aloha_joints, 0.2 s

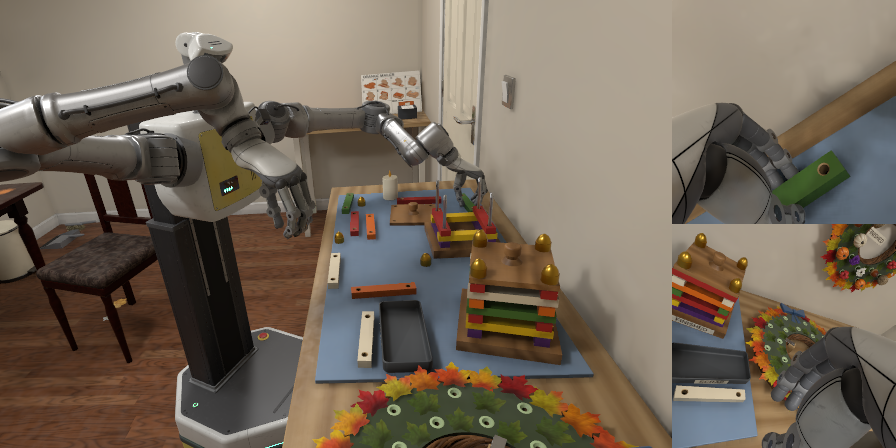R joints 100 95 -78 114 -95 74 -127, 544 -343 260, 0 0 -100, 98 -18 0, 30, tips 15 27 134, 25 73 135, 7 74 135, -11 74 132. L joints 55 69 -63 108 43 -77 87, 690 386 30, 0 0 -100, -87 -49 0, 23, tips 15 -31 134, 25 -70 136, 6 -71 135, -12 -72 131. Torso joints 648. Base. Camera 954 -881 558, -46 78 -42, 88 47 -8
[0.959, 1.209, -1.093, 1.893, 0.758, -1.341, 1.510, 0.22, 0.015, -0.031, 0.134, 0.025, -0.070, 0.136, 0.006, -0.071, 0.135, -0.012, -0.072, 0.131, 1.740, 1.662, -1.369, 1.989, -1.661, 1.289, -2.209, 0.29, 0.015, 0.027, 0.134, 0.025, 0.073, 0.135, 0.007, 0.074, 0.135, -0.011, 0.074, 0.132, 0.648, 0.000, 0.000, 0.000]

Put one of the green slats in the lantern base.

[0.955, 1.206, -1.094, 1.890, 0.752, -1.338, 1.512, 0.06, 0.015, -0.032, 0.134, 0.025, -0.066, 0.136, 0.006, -0.066, 0.135, -0.012, -0.067, 0.131, 1.740, 1.662, -1.370, 1.990, -1.661, 1.289, -2.209, 0.28, 0.015, 0.027, 0.134, 0.025, 0.073, 0.135, 0.007, 0.074, 0.135, -0.011, 0.074, 0.132, 0.648, 0.000, 0.000, 0.000]
